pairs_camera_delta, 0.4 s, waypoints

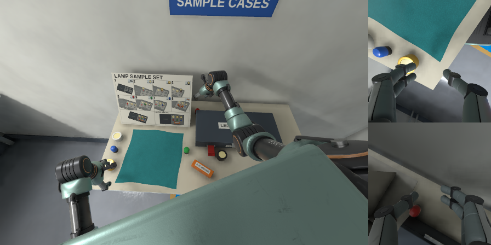R 104 -162 891, -20 16 97, 89 -39 25, 44, tips 0 -31 146, 12 30 147, -12 30 147. L -346 239 656, -6 41 91, 34 86 -37, 53, tips 0 36 146, 12 -35 146, -12 -35 146. Base. Head -20 57. Camera 757, 0 -54 -84

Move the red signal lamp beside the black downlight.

R: position x=+11 y=+36 z=-23 rotation rx=-21.9 ry=+3.3 rz=+10.9 grip=-1 thumb thumb_x=+0 thumb_y=+1 thumb_z=+0 index index_x=+0 index_y=+0 index_z=+0 middle middle_x=+0 middle_y=+0 middle_z=+0 | L: position x=+0 y=+0 z=+0 grip=+1 thumb thumb_x=+0 thumb_y=+0 thumb_z=+0 index index_x=+0 index_y=+0 index_z=+0 middle middle_x=+0 middle_y=+0 middle_z=+0
